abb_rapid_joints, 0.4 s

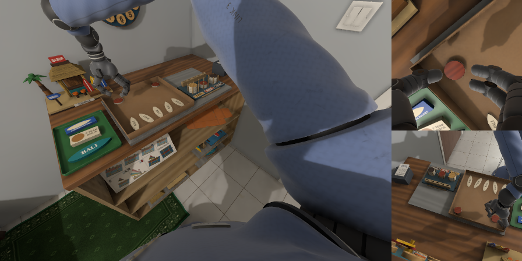R joints 119 -11 -119 68 -68 39 -90, 827 252 63, 1 0 -100, -19 -98 -1, 50, tips 0 -38 162, 15 35 161, -15 34 160. Torso joints 462. Base. Camera 133 -19 456, 65 -15 -74, -23 -97 0
MoveAbsJ [119.5,-10.6,-119.3,67.9,-67.7,38.8,-89.9], vmax, fine, tool0;
g_MoveTo 49.9;
Set_thumb [0.0,-37.9,162.0];
Set_index [15.2,34.5,160.5];
Set_middle [-15.2,34.4,160.5];
Set_torso [461.9];
Set_base [0.0,0.0,0.0];

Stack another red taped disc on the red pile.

MoveAbsJ [118.6,-10.9,-119.5,67.5,-67.3,38.1,-89.6], vmax, fine, tool0;
g_MoveTo 47.0;
Set_thumb [0.0,-35.8,159.4];
Set_index [15.2,34.6,159.5];
Set_middle [-15.2,35.5,160.4];
